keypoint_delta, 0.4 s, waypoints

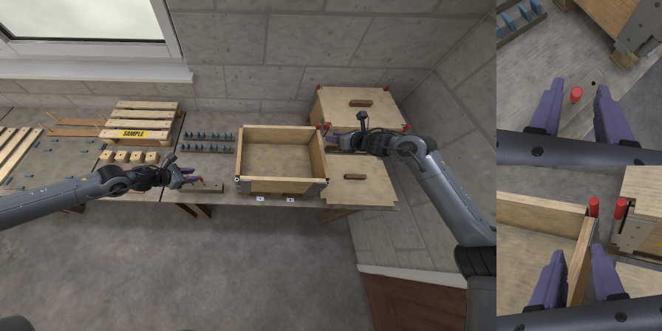R 359 567 441, -26 69 67, 93 -1 37, 30. L -239 659 304, 55 73 40, 59 0 -80, 36. Base. Head 6 62. Camera 867, 0 88 47, 100 0 0

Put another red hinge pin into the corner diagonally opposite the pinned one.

R518492406480501481474502494 L501503500501499499501499499 B500500500 E500500
